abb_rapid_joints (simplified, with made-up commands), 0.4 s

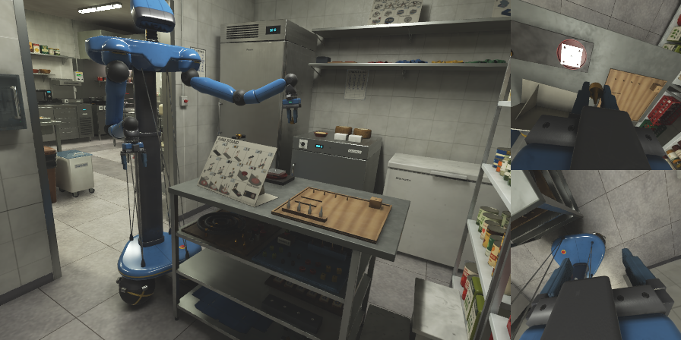R joints 0 -31 140 0 -100 -4, 269 -215 963, 15 0 -99, 8 -100 1, 94. L joints 29 67 49 0 -109 83, 674 545 1227, 12 6 -99, 92 37 13, 25. Torso joints 780. Base. Camera 1811 -725 1383, -72 64 -26, 65 76 5
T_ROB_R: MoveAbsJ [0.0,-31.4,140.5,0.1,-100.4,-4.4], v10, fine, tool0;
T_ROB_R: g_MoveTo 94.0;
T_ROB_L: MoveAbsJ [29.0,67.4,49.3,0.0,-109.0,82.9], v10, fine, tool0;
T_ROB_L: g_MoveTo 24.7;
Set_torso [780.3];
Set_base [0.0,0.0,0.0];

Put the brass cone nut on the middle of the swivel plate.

T_ROB_R: MoveAbsJ [-0.1,-31.4,140.5,0.0,-100.5,-4.3], v10, fine, tool0;
T_ROB_L: MoveAbsJ [29.1,65.2,50.8,0.1,-109.1,86.7], v30, fine, tool0;
T_ROB_L: g_MoveTo 0.0;
Set_base [0.0,0.2,0.0];
